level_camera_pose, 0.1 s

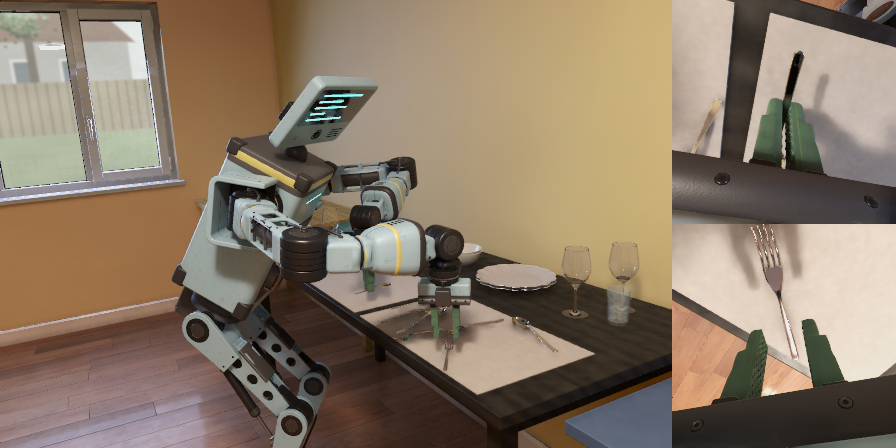R 215 499 1128, 2 100 1, 96 -1 -28, 32. L 64 509 1499, 0 100 0, -44 0 90, 5. Base. Camera 566, -1 21 98, 100 7 0
R554625532502600501596499472032 L516627625500600500456500590005 B500500500

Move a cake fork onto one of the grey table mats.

R553631530501600500596499471032 L516633625500600500456500590000
